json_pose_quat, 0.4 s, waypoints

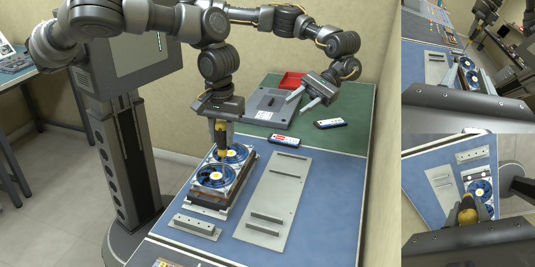R 536 -74 234, 0 0 -100, -95 -32 0, 33. L 595 191 236, -24 -93 -27, -95 16 28, 46. Base. Camera 1023 -608 717, -61 58 -54, 72 69 -7
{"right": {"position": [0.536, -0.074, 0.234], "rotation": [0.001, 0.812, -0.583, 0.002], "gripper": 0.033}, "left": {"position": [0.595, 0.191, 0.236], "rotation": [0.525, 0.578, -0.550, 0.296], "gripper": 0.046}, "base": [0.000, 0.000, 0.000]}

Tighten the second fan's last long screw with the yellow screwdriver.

{"right": {"position": [0.509, -0.061, 0.238], "rotation": [0.000, 0.992, -0.126, 0.003], "gripper": 0.000}}
